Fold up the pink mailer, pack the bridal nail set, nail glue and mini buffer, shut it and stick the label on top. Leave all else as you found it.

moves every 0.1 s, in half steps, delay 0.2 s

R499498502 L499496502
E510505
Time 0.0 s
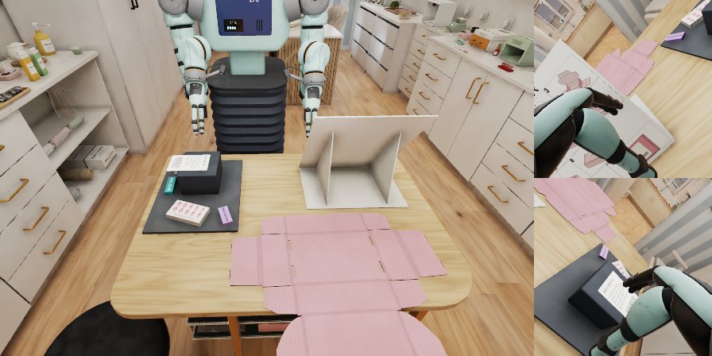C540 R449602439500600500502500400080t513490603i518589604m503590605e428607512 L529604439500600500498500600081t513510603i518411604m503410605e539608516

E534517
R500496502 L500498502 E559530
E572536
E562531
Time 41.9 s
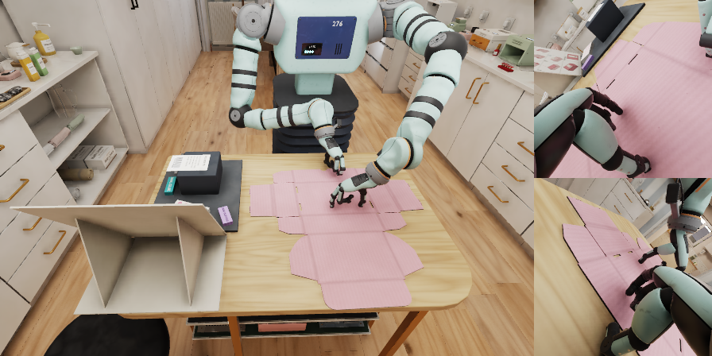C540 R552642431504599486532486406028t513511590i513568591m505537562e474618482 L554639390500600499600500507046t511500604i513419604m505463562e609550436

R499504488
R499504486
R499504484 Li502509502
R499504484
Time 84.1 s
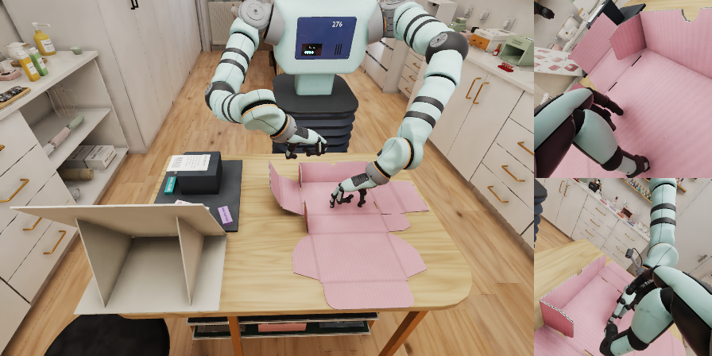C540 R523604398513597521599486504043t514504597i512579596m504540574e463585447 L554639390500600500600500507044t511499603i513421605m505463562e609550436

Rt498482489i503512495m500543494 Li501508501
Rt499492493
Rt500497497
L504516504
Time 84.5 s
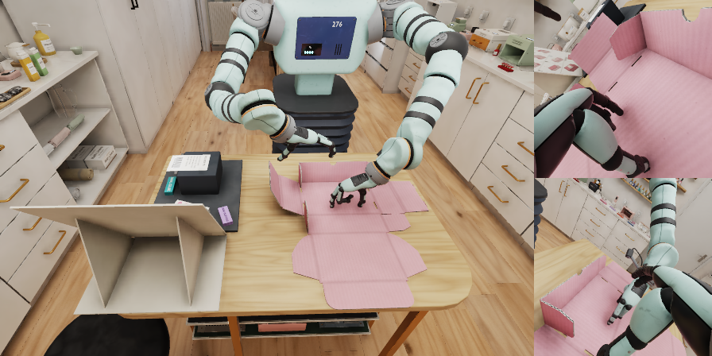C540 R523604398513597521599486504080t513470591i517609591m503608593e463585447 L554639390500600500600500507044t511499603i513421605m505463562e609550436

L510480503500502500500i501507501
L516440503500504500500
L518414506t501503500i500498500
L523416514t500507498i499496496
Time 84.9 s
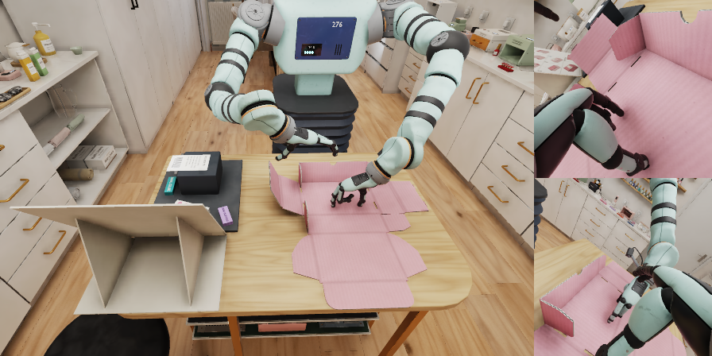C540 R523605397513597521599486504080t513469589i518610590m503610591e463586447 L555636390500600500600500506036t512493604i513427605m505463562e612544436

L532434529502494500500t500504494i499498493
R508498505498500502500t500503502i500496503m500498502 L541456542502490500500
R545504514483502511500t500508506i500490507m500492506 L551480555502486500500t500499494i500500495
R582514525470502517500t500512509i500487510m500488509 L561496565502480500500t500498499i500502499
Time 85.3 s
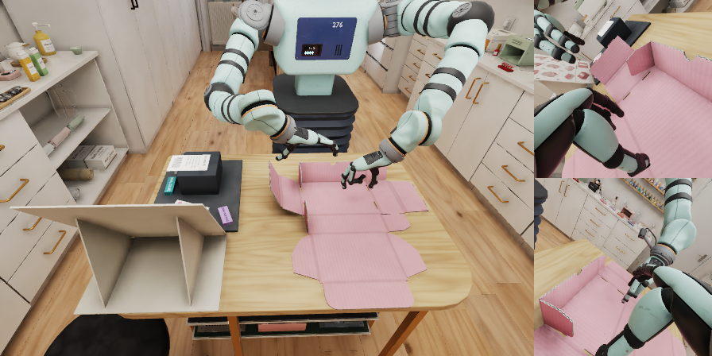C540 R523604398513597520599486504080t513469589i518610590m503610591e463586447 L561620394500600499600500509040t513497601i513426601m505463562e621530439

R584534525472502518500i500487509m500488509 L566504572500478500500t501492499i501509498m500500498
R567556518479502512500t500507505i500488508m500488508 L566506574500480500500t500500499i500500499m501500500
R543580510i500486506m500488506e544546528 L562506574502480500500m500500501
R526596504t500504502i500486504m500488504e539546534 L560506573502478500500m500500501
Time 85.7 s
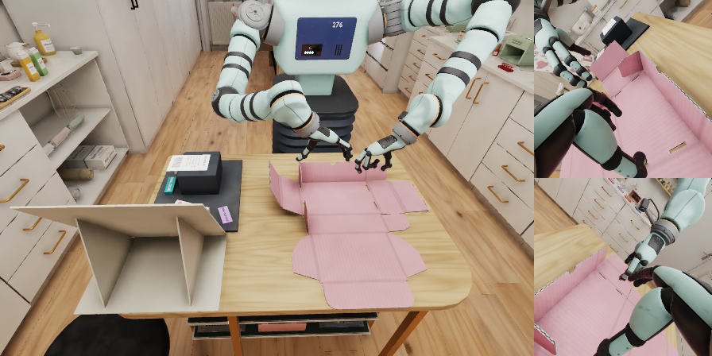C540 R539611401501600503600499504080t513479598i518597600m503599600e471592449 L574620408500600499597501524033t513493598i513430598m505463562e636523447

R512602503t500505502i500489502m500488502e531542533 L562508574502478498500
R504598502498500500500t500507504m500491501 L562508574502480498500i500499500
R500570502t500508503 L562506574502478500500
R498538502t500510503 L558506569502480500500
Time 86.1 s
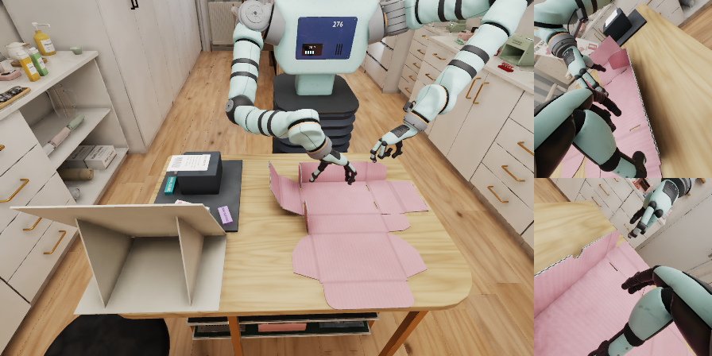C540 R544632402500600500600500504080t513485601i518581605m503584605e478601456 L589622424500600499592501539038t513496597i513426597m505463562e651521457

R498522502t500503501i500498501 L534504543502488498500
R496522504t500515503i500491501m500495500
R494524501t499505501i500501500m500501501
Ri501501500
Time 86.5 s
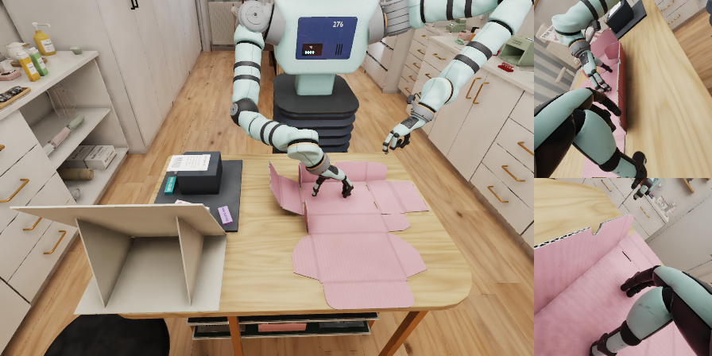C540 R545639402501600499600499504074t513493604i517580605m503580604e479603458 L599623436500600500586500550039t513496597i513426597m505463562e658521465

Rt500506500m501502501
Rt499507500 L500498498
L500502496
Rt499508501m500501502 L497526486500496500500
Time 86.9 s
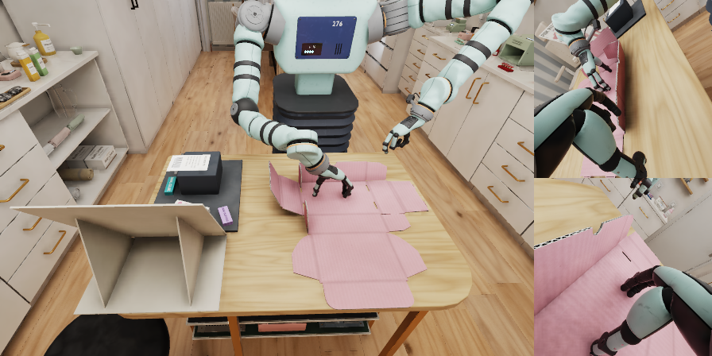C540 R545639402502600499600498504073t513494604i518581605m503580604e480602457 L598624436500600500586500550039t513496597i513426597m505463562e658521465

Rt499508501m500501502 L494548473500488500500
Rt499508501i500499500 L489536461500470500500
Rt499509501 L482512454498452500500
Rt498510501m500501503 L474502456498442500500
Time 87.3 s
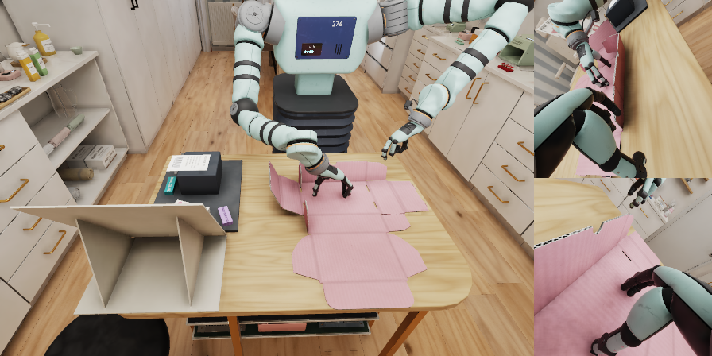C540 R544639402501600498600499504073t513495604i518581605m504581604e479603457 L597631432500600501583499556039t513496597i513426597m505463562e656528460

L463506459500438500500i500495501
Rt499511501i500499500 L451508466502440498500i501494501
L438508475502442498500t500498497i501498498
L430502478500442498500t500496500i500503499
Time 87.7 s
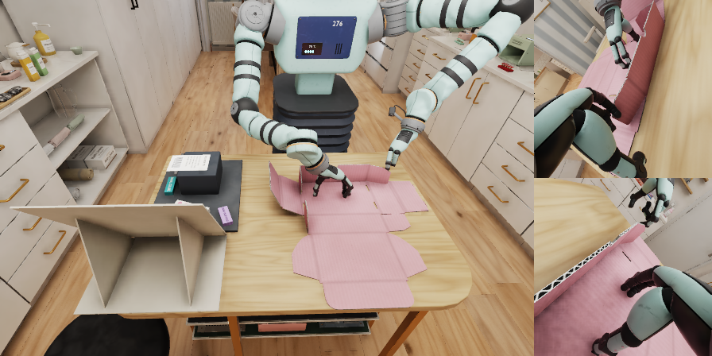C540 R545639402502600498600498504071t512496604i518581605m503580605e479603457 L591631423499600499550501586038t513496597i512427597m505463562e649533452

Rt499510501 L427502484500448498500t500491500i501510499m500500498
L445504491500468500500t501483498i502517496m500500497
Rt499510501 L466504495t501482497i502517495
L478502494t502482495i503516494m500500497
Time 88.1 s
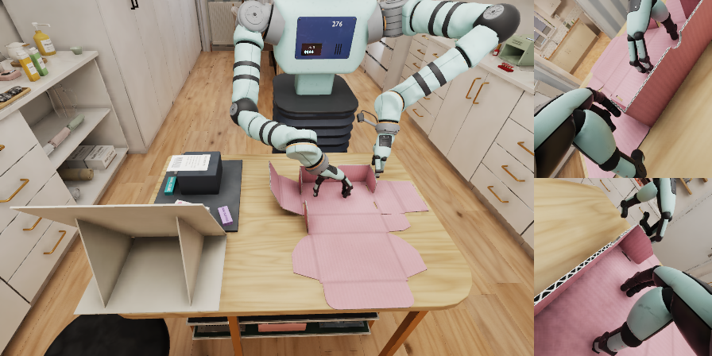C540 R544639402502600498600498504070t513497604i518580605m504581605e479603457 L576632419500600500513500599031t513491596i513432596m505463562e634539443

Rt498510502 L483500492t502485490i503512492m500500497e475496490
L486498495t501492493i501505495e479494492
L486496497t501499497i500500499e486498495
L486496497t500502502i499496503m500501500e490502497
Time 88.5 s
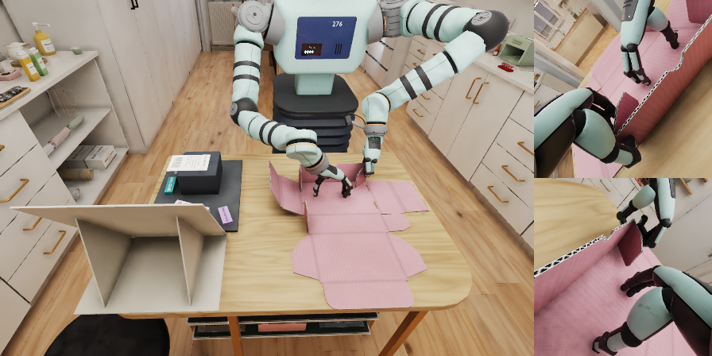C540 R544639402502600498600498504070t513497604i518580605m503581605e479603457 L572633418499600500510500599005t514474591i516450588m505463558e630540441

L486498501t500499503i499499504m500500501
L488498503i500499502
Rt499506501m500501501 L490500503t500495501i500503501m500500501
Rt500506501i500497501m500499500 L492500501i500502500
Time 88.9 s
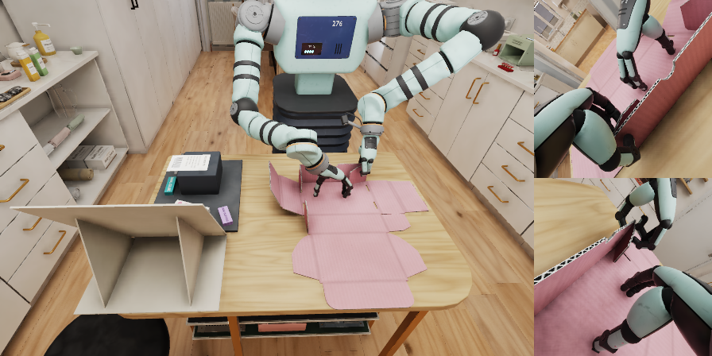C540 R544639402502600498600498504070t513498605i518580605m503581605e480602457 L569633418499600500511500599008t514476592i515448590m505463558e628540440

Rt500509501i500494501m500497500 L494500503t501494499i500504500
Rt500512501i500493501m500496500 L494498503t502494499
Rt500512501 L494498503
L494498503t502495498
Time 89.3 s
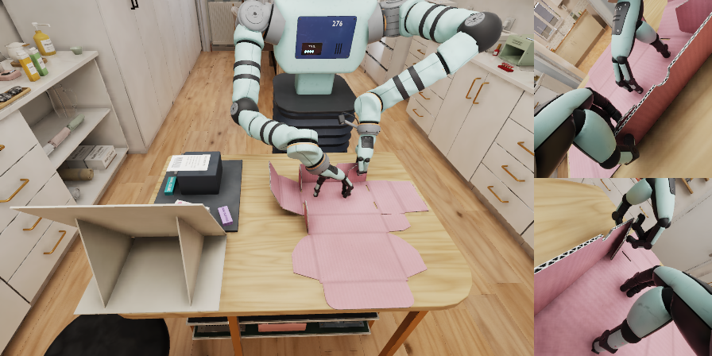C540 R545639402501600498600499504070t513497605i518579606m503580605e480602457 L567633419499600500511501599004t513474593i515451591m505463558e626541439

Rt500511501 L496498504t502494499i501502500
Rt500510501i500495500 L498498504t501499498i500497500
Rt500509501m500498500 L499496506t501494499i500503500
Ri500496501m500498501 L501486506t500498498i499498500
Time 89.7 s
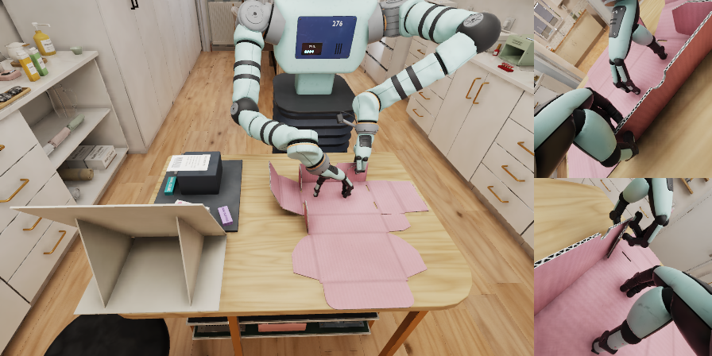C540 R545639402501600499600499504070t513497605i518579606m503580605e480602457 L566632420499600500511501599001t515471593i516452591m505463559e626541439

Rt500508501i500498501m500499501 L506472503t501493498i500505500
Rt500506501 L518454498500508498500t500497498i500500499
Rt500505501i500499500m500499501 L537442489500518498500t500502498i500493499
Rt500506501i500498500 L559458473500528500500t499506502i498483498m500500501e571448540
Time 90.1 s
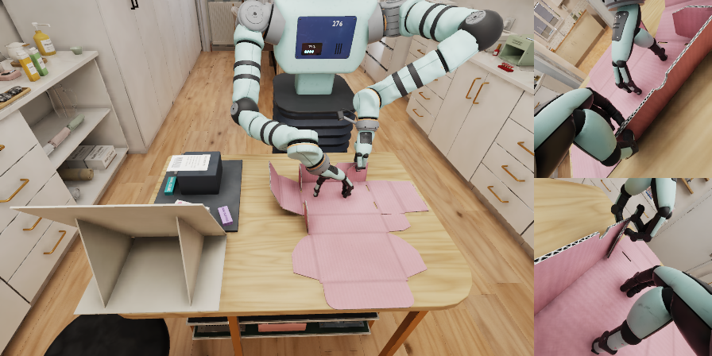C540 R545639402501600499600499504070t513497605i518579606m503580605e480602457 L568627421500600499513501599000t515468592i515452592m505463559e629536441

Rt500507501i500497500m500498501 L570484456500538502500t498517503i498482500m500500502e570464544
L563498443500544502500t498518502m500500503
Rt500507501 L550504436498548504500t497515498
Rt500506501i500498501m500499501 L534504429494550505500t498508498m500500502
